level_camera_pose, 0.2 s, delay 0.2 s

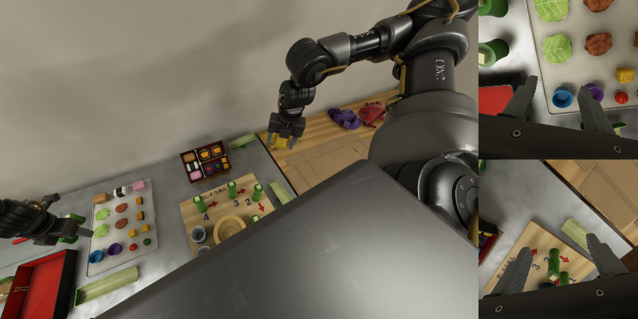R 153 460 391, 0 100 0, 97 0 -24, 72. L -555 605 103, 1 100 0, 100 -1 4, 54. Base. Camera 712, 0 82 57, 100 0 0
R538615348500600500597500476072 L361651276501600500600499504054 B500500500

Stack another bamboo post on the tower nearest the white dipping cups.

L337653276500600500600500500054
